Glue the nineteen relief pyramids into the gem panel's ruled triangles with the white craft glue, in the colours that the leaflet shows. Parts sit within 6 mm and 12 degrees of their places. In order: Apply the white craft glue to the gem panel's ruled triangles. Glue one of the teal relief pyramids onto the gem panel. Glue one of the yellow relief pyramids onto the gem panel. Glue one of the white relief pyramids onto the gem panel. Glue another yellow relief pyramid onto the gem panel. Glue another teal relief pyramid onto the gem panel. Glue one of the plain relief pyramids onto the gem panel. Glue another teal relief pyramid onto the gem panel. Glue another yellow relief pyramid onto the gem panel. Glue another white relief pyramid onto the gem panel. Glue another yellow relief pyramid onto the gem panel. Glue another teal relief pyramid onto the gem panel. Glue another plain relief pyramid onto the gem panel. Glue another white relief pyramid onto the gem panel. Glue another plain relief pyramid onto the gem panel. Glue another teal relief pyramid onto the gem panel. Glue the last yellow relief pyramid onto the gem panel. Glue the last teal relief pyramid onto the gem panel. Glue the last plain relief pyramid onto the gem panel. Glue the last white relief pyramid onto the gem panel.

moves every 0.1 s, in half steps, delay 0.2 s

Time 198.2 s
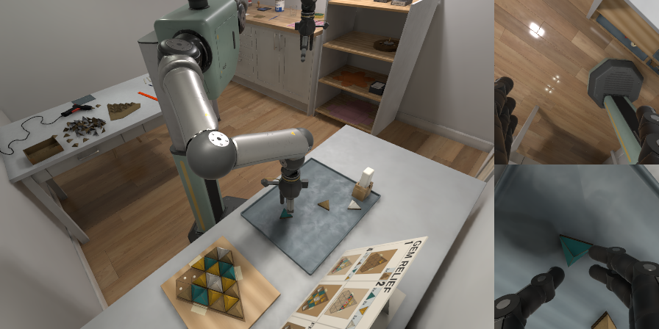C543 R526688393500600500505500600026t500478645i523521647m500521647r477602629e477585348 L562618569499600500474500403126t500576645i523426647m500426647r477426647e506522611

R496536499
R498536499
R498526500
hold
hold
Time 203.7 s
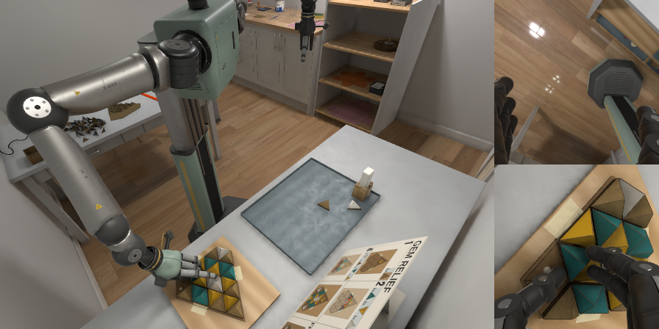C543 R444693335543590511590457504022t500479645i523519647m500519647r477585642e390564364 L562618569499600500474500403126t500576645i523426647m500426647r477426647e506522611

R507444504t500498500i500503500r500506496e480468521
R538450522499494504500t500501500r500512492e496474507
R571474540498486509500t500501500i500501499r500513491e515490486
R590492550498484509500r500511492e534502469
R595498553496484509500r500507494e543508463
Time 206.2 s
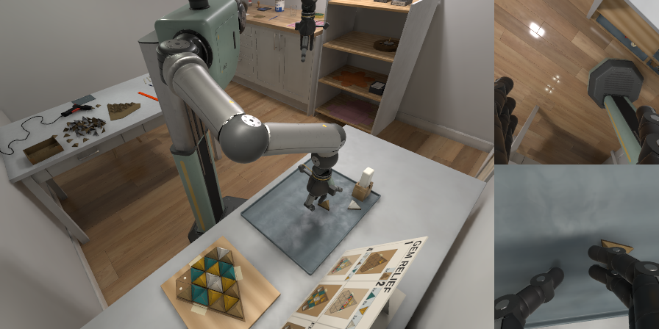C543 R553687394501600502577497564026t500477645i523521646m500521647r477602629e493582355 L563618569499600500474500403126t500576645i523426647m500426647r477426647e506522611

R531504519
hold
hold
hold
hold
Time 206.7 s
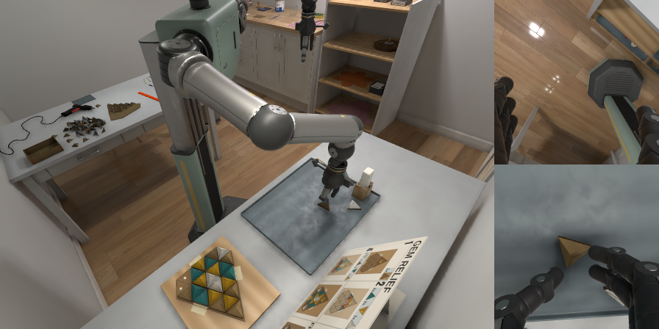C543 R564688401500600500574500567026t500477645i523521646m500521647r477602629e507584367 L563618569499600500474500403126t500576645i523426647m500426647r477426647e506522611

hold
R500500498
hold
R497498497
hold
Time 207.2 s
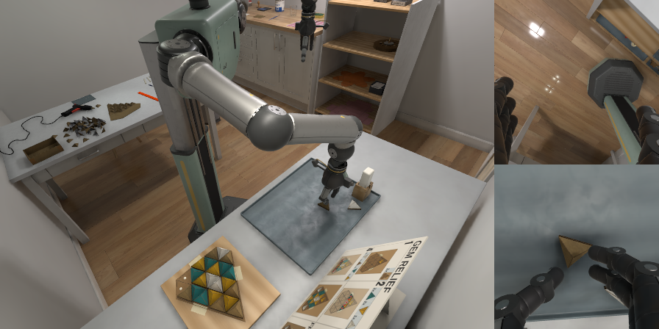C543 R564689400500600500574500567026t500477645i523521646m500521647r477602629e507584367 L563618569499600500474500403126t500576645i523426647m500426647r477426647e506522611

hold
hold
R496516501500498502500
R497534503
R496538501
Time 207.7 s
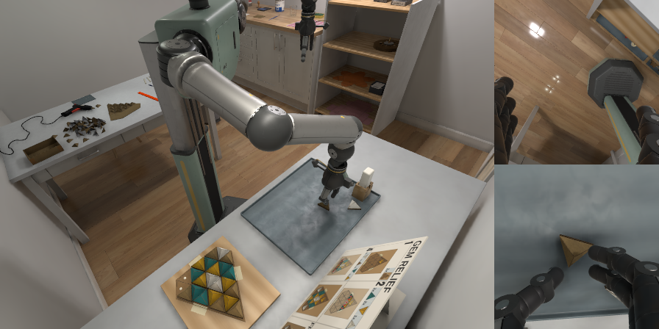C543 R564689400500600500574500567026t500477645i523521646m500521647r477602629e507584366 L563618569499600500474500403126t500576645i523426647m500426647r477426647e506522611

R498530499
R496518499
hold
hold
Rt500501500i500499500m500498499
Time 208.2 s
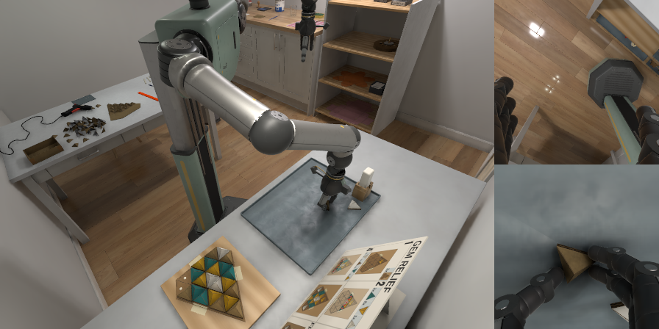C543 R563697400499600500574501568026t500477645i523521646m500521647r477602629e508588369 L563618569499600500474500403126t500576645i523426647m500426647r477426647e506522611

Rt500504500i500496500m500494499
Rm500495500
Rt500504500i500496500m500496500
Rt500504500i500496500m500497500
Rt500502500i500499500m500499500
Rt500504499i500497499m500497499r500497503
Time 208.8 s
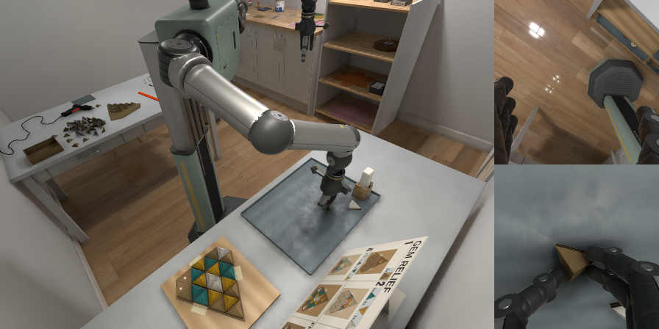C543 R563697400499600500574500568018t500480645i523518646m500516647r477602629e508588369 L563618569499600500474500403126t500576645i523426647m500426647r477426647e506522611

Rt500504498r500494505
R498494499t500506498i500496499m500495499r500494505
R496466499e501476494
R488440495501498498500r500495504
R457444475503496497500m500495498r500495503
R424466457505494497500i500496499r500496503
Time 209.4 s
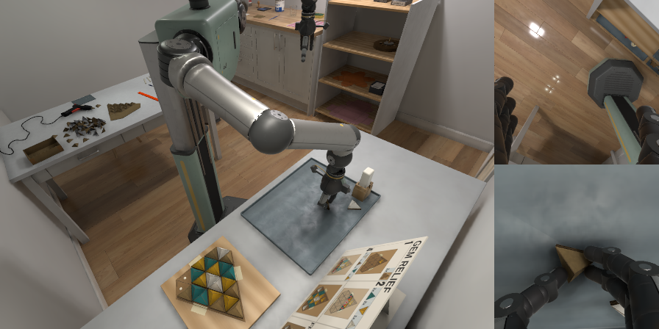C543 R563694400499600500574500568016t500482645i523517647m500516647r477597634e508586368 L563618569499600500474500403126t500576645i523426647m500426647r477426647e506522611

R406482444507492494500
R402492443509490494500r500496502
R398498444509490494500r500498501
R401498446509492496500
R400498444509492496500r500499501
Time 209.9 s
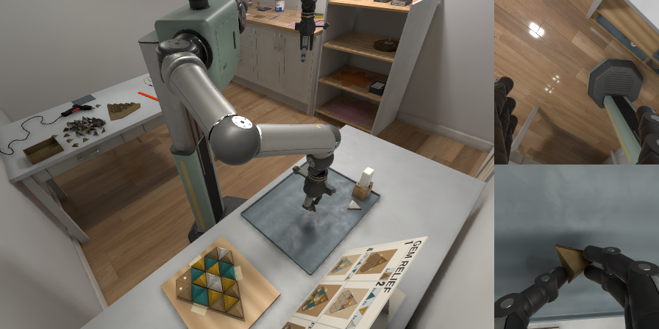C543 R544685390504600505569494572016t500482645i523517647m500516647r477592638e486580351 L562618569499600500474500403126t500576645i523426647m500426647r477426647e506522611

R403496445509490494500
R401496446509490494500
R400496444509492496500
R400498444509492496500
R403498445509490496500
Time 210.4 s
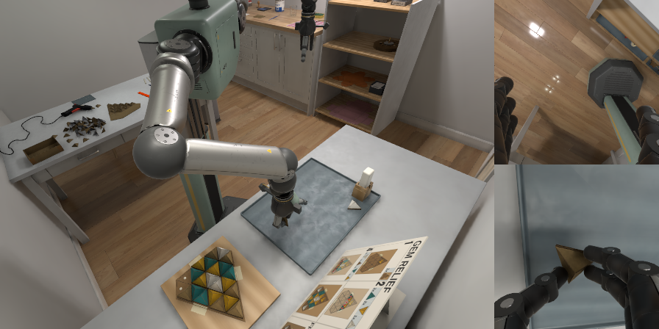C543 R518684375509599514562484577016t500482645i523516647m500516647r477589639e452576342 L563618569499600500474500403126t500576645i523426647m500426647r477426647e506522611

R398498444509490496500
R403496445509492496500
R403496445507492496500e419486524
R403496445507492496500
R401498446509492496500
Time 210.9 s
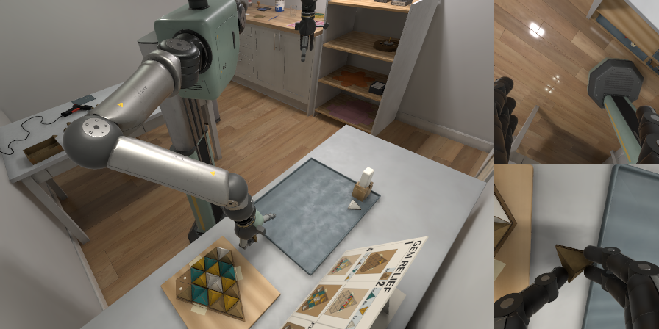C543 R491684360511597523555474580016t500482645i523516647m500516647r477589640e423570346 L562618569499600500474500403126t500576645i523426647m500426647r477426647e506522611

R400498444509490496500
R403498445509490496500
R401496446510490498500e474492512
R403496447510492498500
R405500447508492498500
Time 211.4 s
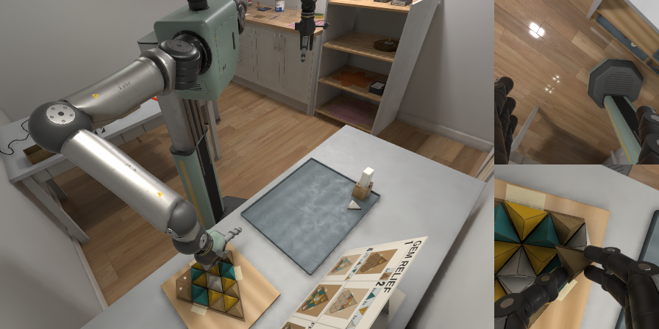C543 R464683345513594533546465582016t500482645i523516647m500516647r477589640e408565352 L562618569499600500474500403126t500576645i523426647m500426647r477426647e506522611

R422512459506492499500
R444522470504494499500
R472516484
R489504497500500500500
R497498503500500500500
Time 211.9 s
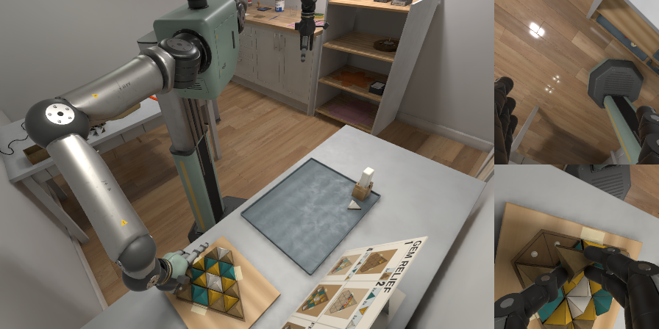C543 R442685333512591540540458582016t500482645i523516647m500516647r477589640e408565352 L562618568499600500474500403126t500576645i523426647m500426647r477426647e506521611

hold
R499502502
R499516502504504499500
R497530503506508499500
R499530502504506499500
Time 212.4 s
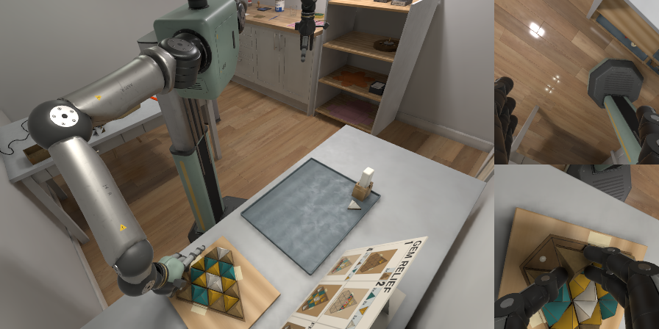C543 R441686333512591541540458582016t500482645i523516647m500516647r477589640e409565351 L562618569499600500474500403126t500576645i523426647m500426647r477426647e506521611

R499520502t500503500m500496499
R497510503t500501500i500499500m500499500
R497504503t500499500i500501500m500501500
hold
Ri500501500m500501500
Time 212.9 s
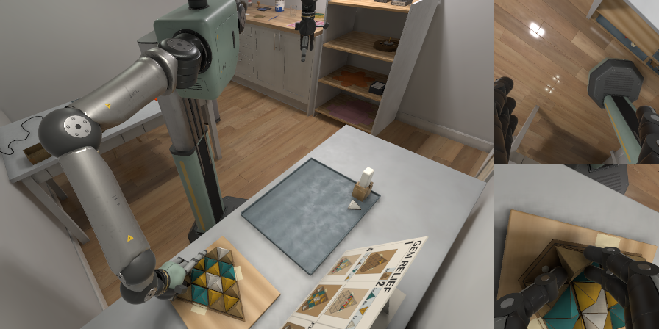C543 R440693333514589543542455579017t500481645i523516647m500516647r477589640e413568349 L563618568499600500474500403126t500576645i523426647m500426647r477426647e506521611

Rt500498500i500502500m500501500
Rt500497500i500502500m500502500
Ri500502500
Rt500497500
hold
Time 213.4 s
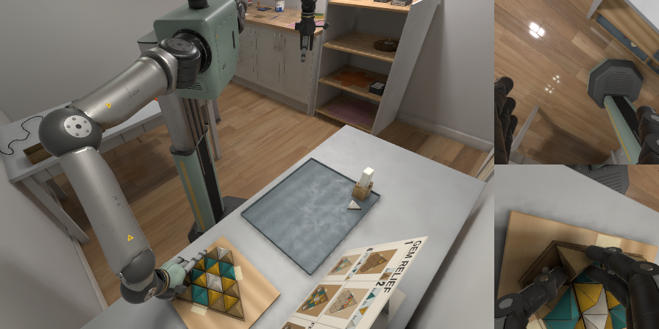C543 R440693333514589543542456579020t500480645i523519647m500518647r477589640e413568349 L562618568499600500474500403126t500576645i523426647m500426647r477426647e506521611

Rt500497500
hold
R499498502
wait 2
R500468502t500497501i500501500m500501500
R505440505500498500500
R531450519496486501500t500500501m500502500r500506496
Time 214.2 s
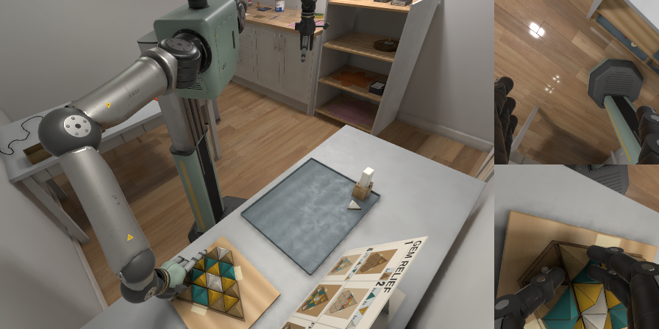C543 R440692333514589543542456579024t500478644i523520647m500519647r477589640e413568349 L562618568499600500474500403126t500576645i523426647m500426647r477426647e506521611

R561472533492472500500r500510493e500498500
R577490539491464498500r500511492
R582498540491464498500t500501500r500508493
R582500540491464498500r500505496
R579500539489464498500r500503497
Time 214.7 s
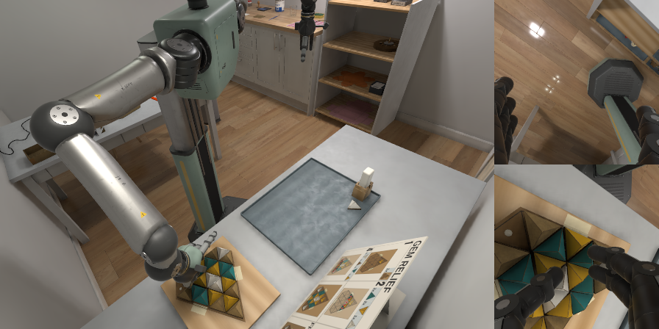C543 R454684339506592540525460588026t500477645i523521647m500521647r477598633e410565351 L562618569499600500474500403126t500576645i523426647m500426647r477426647e506521611

R575500540489464498500
R575500540491464496500r500504496
R577500539492464494500
R577500539492466494500r500503498
R578500541492466494500
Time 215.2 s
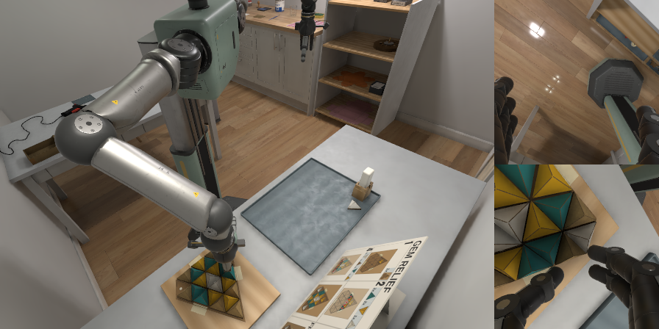C543 R475684349496595531492468595026t500477645i523521647m500521647r477600632e422569346 L562618569499600500474500403126t500576645i523426647m500426647r477426647e506521611

R577500539492464494500r500503497
R577500537492464494500
R575500540492464492500r500501499
R578500541494464491500
R575500540494466491500e576514500
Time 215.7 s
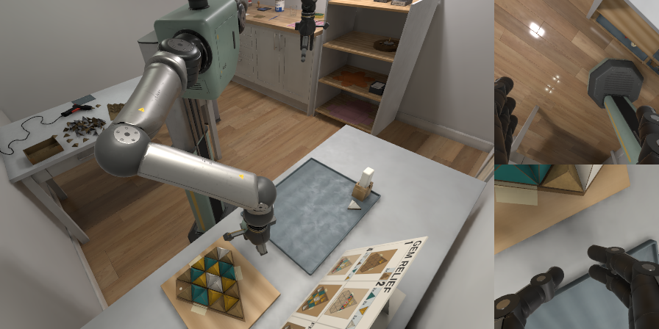C543 R497685359493597522459477588026t500477645i523521647m500521647r477602629e439574342 L563618569499600500474500403126t500576645i523426647m500426647r477426647e506521611

R577500539494464491500
R577500539496464491500
R575502538496466491500
R575500538496466491500
R575498538497464488500
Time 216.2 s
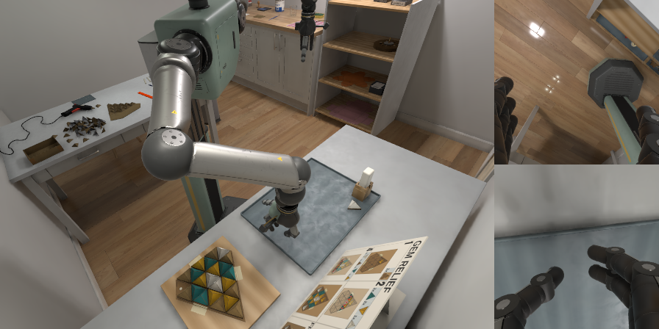C543 R519685369494599515430485570026t500477645i523521647m500521647r477603629e458579343 L563618569499600500474500403126t500576645i523426647m500426647r477426647e506521611

R574500536499464488500
R574500536500464490500
R575500538500464490500e572500526
R575500538500466490500
R577500537499466488500
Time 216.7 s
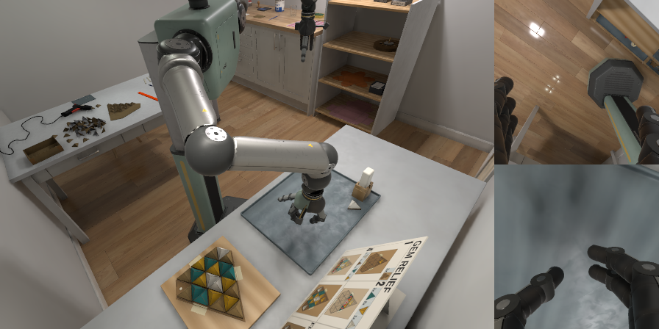C543 R540686379498599512410493543026t500477645i523521647m500521647r477603629e477582348 L562618569499600500474500403126t500576645i523426647m500426647r477426647e506522611

R575500538501464487500
R574500536502464489500
R577500537503464489500
R577502539503466489500
R584504542504468491500
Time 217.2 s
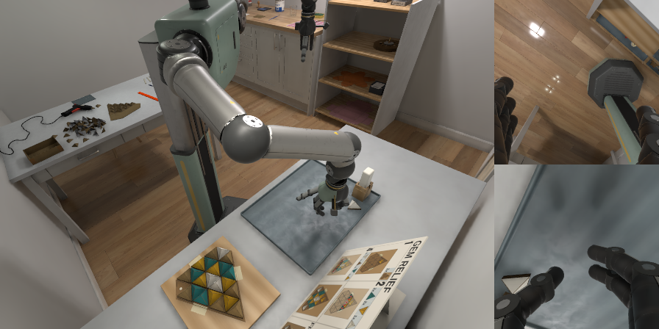C543 R562686389504599514401502510026t500477645i523521647m500521647r477603629e494582356 L563618569499600500474500403126t500576645i523426647m500426647r477426647e506522611

R588506543504468493500
R581508538502476493500
R565508530501484494500
R535504516501492496500
hold
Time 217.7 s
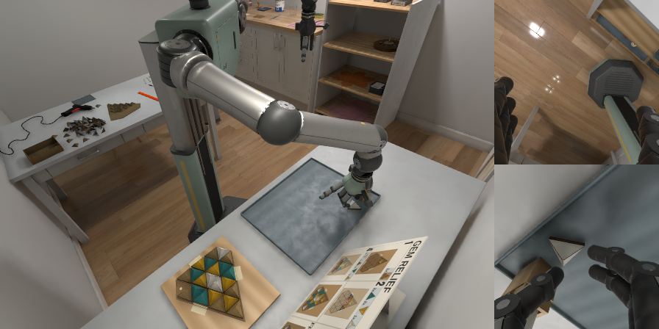C543 R584688399506598519402509483026t500477645i523521647m500521647r477603629e513584372 L563618569499600500474500403126t500576645i523426647m500426647r477426647e506522611

hold
hold
hold
hold
R494516501
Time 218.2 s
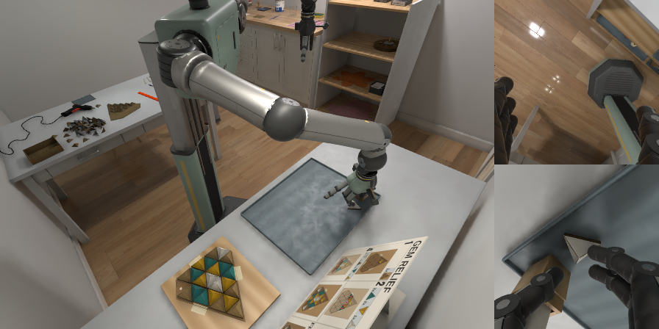C543 R587689400507598519402510481026t500477645i523521647m500521647r477603629e516585377 L562618569499600500474500403126t500576645i523426647m500426647r477426647e506522611

R490532500
R491536498
R495528497
R496518499
hold
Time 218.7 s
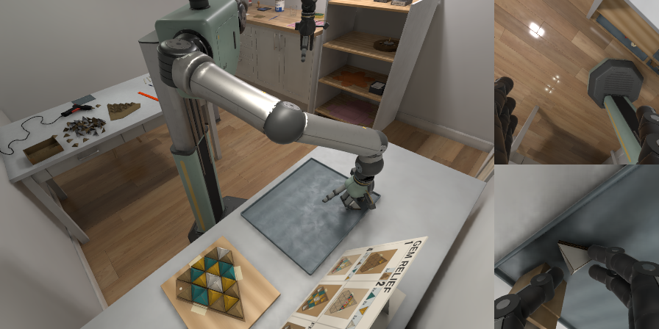C543 R586695401506598519402510481026t500477645i523521647m500521647r477603629e516588378 L563618569499600500474500403126t500576645i523426647m500426647r477426647e506522611

Ri500501500
Rt500502500i500499500m500497500
Rt500506500i500496501m500494500
Ri500496501
Rt500506500m500495500
Rt500502499i500499500m500498499
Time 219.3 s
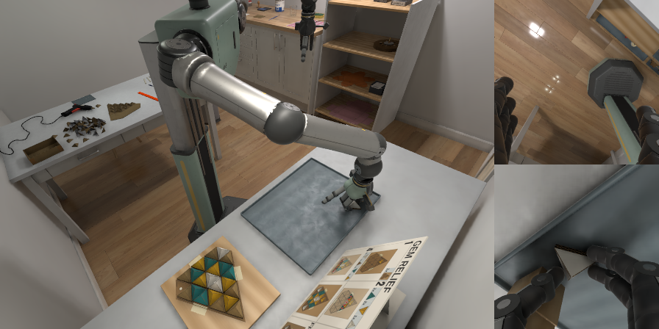C543 R586696401506598519402510481023t500478645i523519646m500519647r477603629e516590379 L563618569499600500474500403126t500576645i523426647m500426647r477426647e506522611

Rt500505498i500497499m500496498r500498502
R498496499i500496499m500495498r500494505
R496470499t500506498i500495499
R491442496500504500500m500495499r500494505
R470444485499518502500t500506498m500494498r500494505
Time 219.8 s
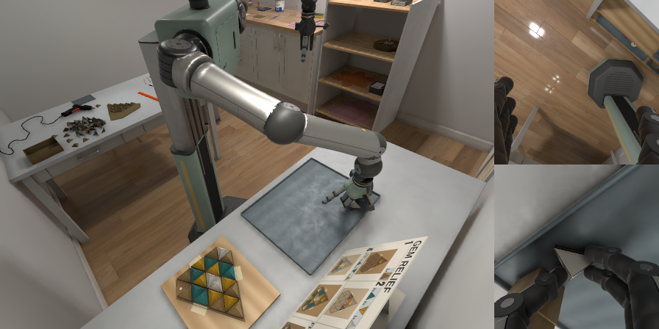C543 R586695401506598519402510481016t500482645i523517647m500515647r477600632e516589379 L563618569499600500474500403126t500576645i523426647m500426647r477426647e506522611

R446462474497530505500r500494505
R435482468498536507500t500506498i500496499r500493505
R437494470499536506500t500507498m500493498r500496503
R437500468499538506500i500495498m500492497
R439498469498538507500t500508497i500494498r500498501
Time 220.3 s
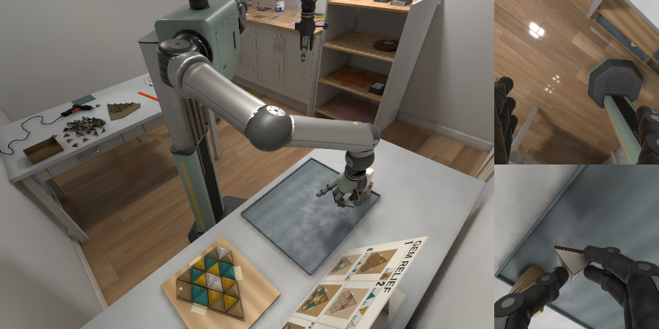C543 R575685395507599515400507504015t500482645i523516647m500515647r477591639e507584366 L562618569499600500474500403126t500576645i523426647m500426647r477426647e506522611

R437496470498538509500t500505498i500496498m500493497r500499501e455494468
R435498470500536508500t500506498i500495498e456494470
R437498470502536508500t500507498m500492497r500498501
R437498468502538508500t500505499i500496499m500494498r500499501
R439498467499538506500
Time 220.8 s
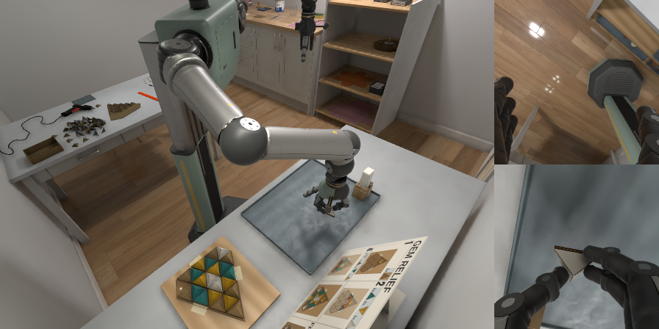C543 R559685387506599512408501538015t500483645i523516646m500515647r477589640e493583356 L563618569499600500474500403126t500576645i523426647m500426647r477426647e506522611

R437498470502536508500r500499501
R437498470502536508500t500506498r500500499
R437498468502538508500
R437496470504538507500
R437496470504536507500
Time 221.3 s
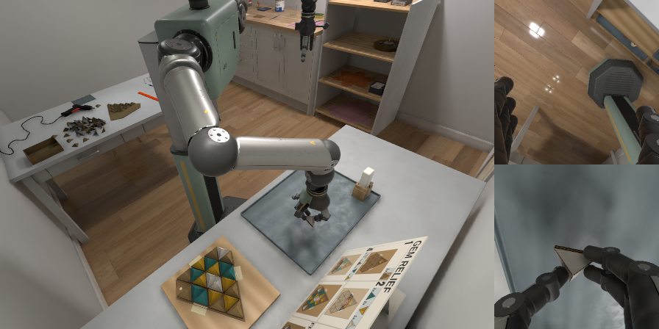C543 R542685379503599511427495568015t500482645i523516647m500515647r477587641e478583348 L563618569499600500474500403126t500576645i523426647m500426647r477426647e506522611

R439498469503536505500
R437498468503538505500
R437498468505538505500
R439498469505536505500
R437498470505536505500
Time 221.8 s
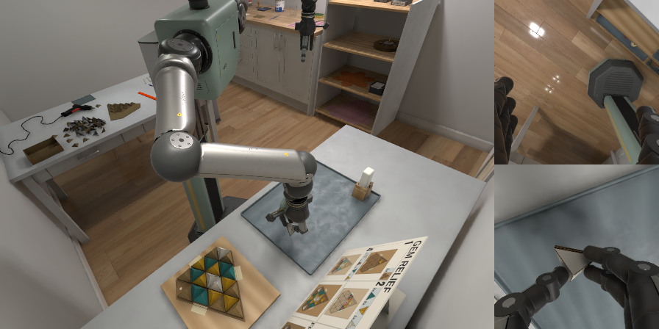C543 R525684370502599514456489589015t500483645i523516647m500515647r477584643e462581344 L563618569499600500474500403126t500576645i523426647m500426647r477426647e506522611

R437496470505538505500
R437498470505538505500
R437498470507538504500
R437498470507536502500
R437498470507536502500
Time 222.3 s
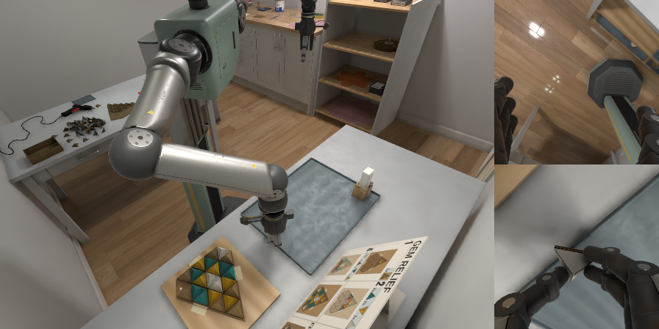C543 R508684362503598518490483598015t500483645i523516647m500515647r477584643e444577342 L562618569499600500474500403126t500576645i523426647m500426647r477426647e506522611

R437498470507536502500
R437496470507536502500
R437496470506538501500
R437498470506538501500
R435498470506538501500e445482517
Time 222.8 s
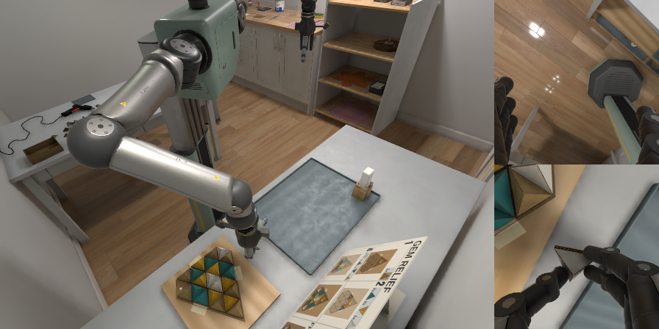C543 R492684354508597522525477594015t500483645i523516647m500515647r477584643e428570344 L562618569499600500474500403126t500576645i523426647m500426647r477426647e506522611

R437498470506536499500
R440498471508536498500
R435498470508538498500
R437496470506538499500
R435496470506538499500
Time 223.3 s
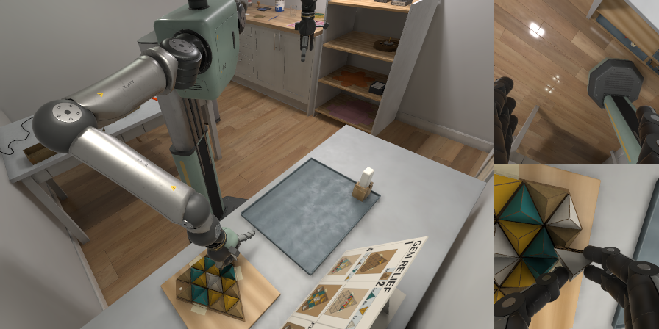C543 R475683346517596524556471578015t500483645i523516647m500515647r477584643e413564349 L562618569499600500474500403126t500576645i523426647m500426647r477426647e506522611

R436498472505536497500
R438498472505536497500
R437496470505538497500
R435496470505538497500e456498531
R436498472505536495500e458500531
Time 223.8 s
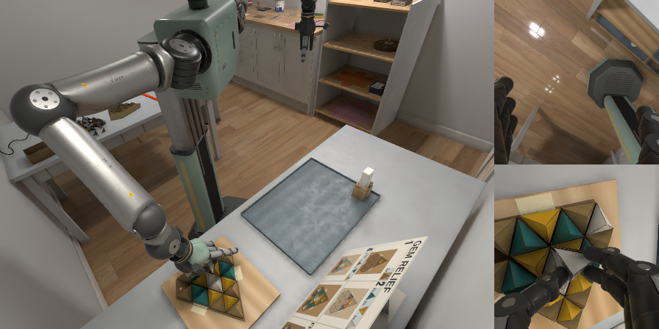C543 R458683337527594521579466552015t500483645i523516647m500515647r477584643e401559356 L562618569499600500474500403126t500576645i523426647m500426647r477426647e506522611

R436498472505538495500e462500530
R436498472505538495500e466504529
R438500474505536495500e462510532
R449510477503530495500e473516523
R461522483501522496500
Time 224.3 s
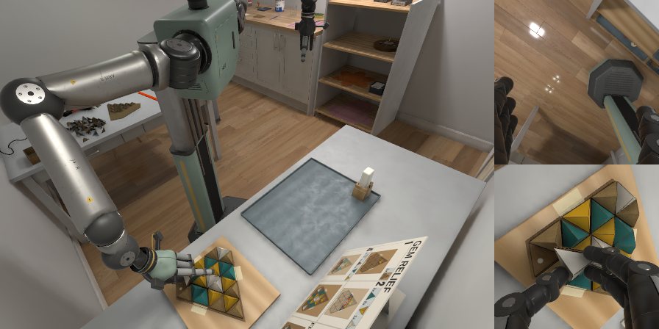C543 R441683329538592514590460520015t500483645i523516647m500515647r477584643e391559364 L562618569499600500474500403126t500576645i523426647m500426647r477426647e506522611

R479518491500512498500
hold
Rt500505498m500493497r500506496
hold
hold
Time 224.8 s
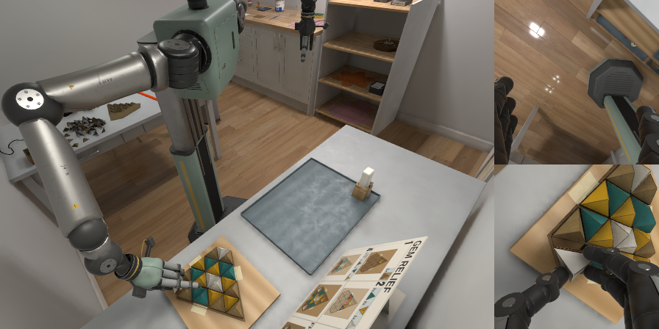C543 R435686326541591509591458506015t500483645i523516647m500515647r477584643e387562367 L562618568499600500474500403126t500576645i523426647m500426647r477426647e506522611

hold
R499504502499508502500
R497510505495518505500
R498518507493520506500
R498522507495516505500
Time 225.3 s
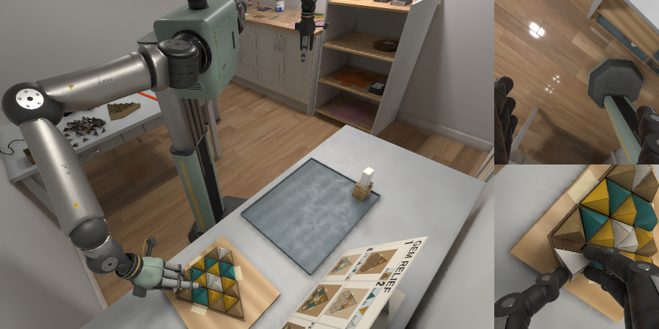C543 R435687326540591507591459503015t500482645i523516647m500515647r477585642e386562368 L562618568499600500474500403126t500576645i523426647m500426647r477426647e506522611

R499520504497508503500
R500514502t500504499i500498499m500495498r500504498
R498510500t500501500i500499500m500498500r500501499
R498504500t500499500i500501500m500501500r500499500
Rr500499501
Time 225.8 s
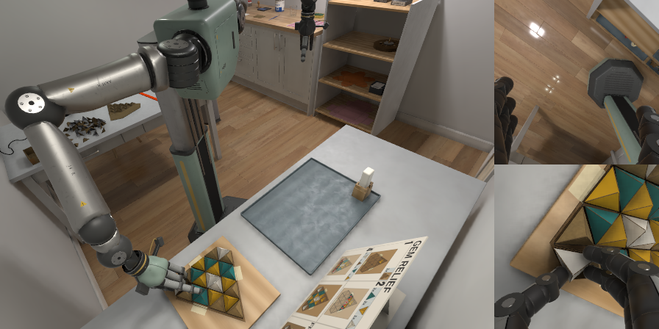C543 R435692327538593500592462496015t500482645i523516647m500515647r477587642e384565370 L562618569499600500474500403126t500576645i523426647m500426647r477426647e506522611

Rt500499500i500501500m500501500r500497502
Rt500499500i500502500m500501500
Rt500497500i500503500m500504500r500501500
Rr500503498
Rr500510493
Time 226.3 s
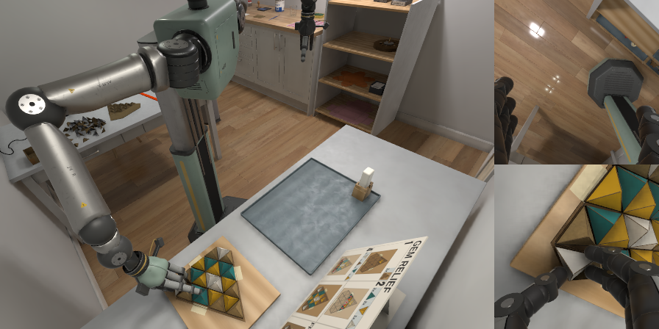C543 R434692327538593500592462496018t500481645i523518647m500517647r477584643e385566369 L562618569499600500474500403126t500576645i523426647m500426647r477426647e506522611

R498494500t500499500m500501500r500513491
R500468502t500498500i500501500m500501500r500512491
R501442506500496502500t500499500i500501500
R507442513499484506500t500495500i500505500m500504500r500504497
R515454521498472511500t500493500i500508500m500508500r500510491
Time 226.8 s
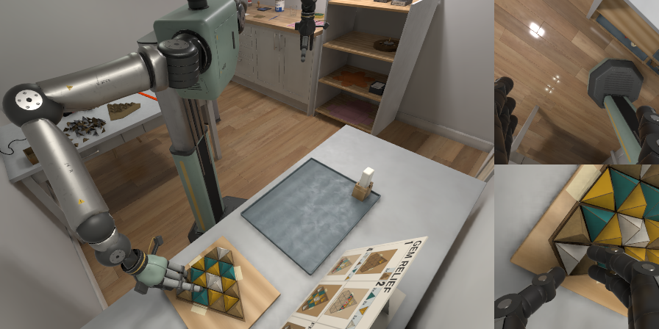C543 R435688327538593500593462496024t500478645i523520647m500520647r477593637e384564370 L562618568499600500474500403126t500576645i523426647m500426647r477426647e506522611

R522468523499466513500t500490500i500510500m500510500r500510492
R522476523499464513500t500488500i500511500m500512500r500507494
R520480522497464513500t500487500i500512500m500512500
R520480524497464513500t500487500i500512500m500512500r500503497
R520478524495464512500t500487500i500513500m500512500e518484488
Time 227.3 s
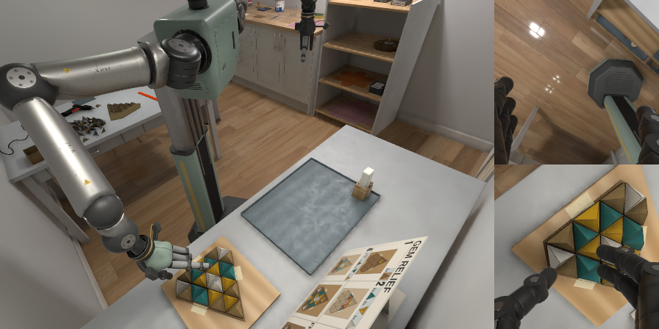C543 R439678332527596508593472523046t500468645i523531647m500531647r477600631e388553368 L562618569499600500474500403126t500576645i523426647m500426647r477426647e506522611

R518478524495464512500t500487500i500512500m500512500e514488490
R519478526493464512500t500487500i500512500m500512500r500504497
R519478526492466510500t500487499i500512499m500512499
R519478526492466510500t500487499i500512499m500512499r500503497
R518478524492464510500t500487500i500512500m500512500r500501499
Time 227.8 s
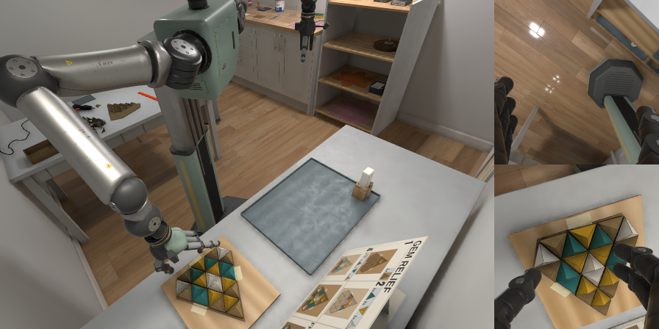C543 R444672338512599509582485554081t500450646i523549647m500549647r477601630e393548365 L562618569499600500474500403126t500576645i523426647m500426647r477426647e506522611

R520478524490464509500t500490500i500509500m500509500
R518480524490466509500
R516482523491470506500
R511486520493476506500
R505492511497486503500
